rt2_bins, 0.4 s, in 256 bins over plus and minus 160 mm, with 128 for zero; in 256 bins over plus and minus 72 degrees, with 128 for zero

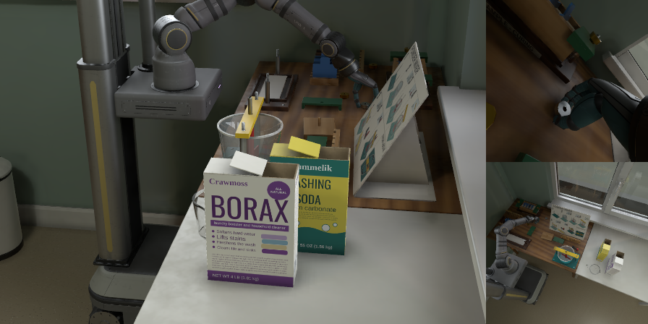R 648 45 12, 0 0 -100, 99 -10 0, 25, tips 13 20 105, 18 58 105, 4 56 105. Base. Camera 625 -2129 821, -15 89 -42, 99 16 -1

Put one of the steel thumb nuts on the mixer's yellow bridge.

0 127 128 128 128 128 128 232 129 138 125 128 124 127 128 126 127 128 128 128
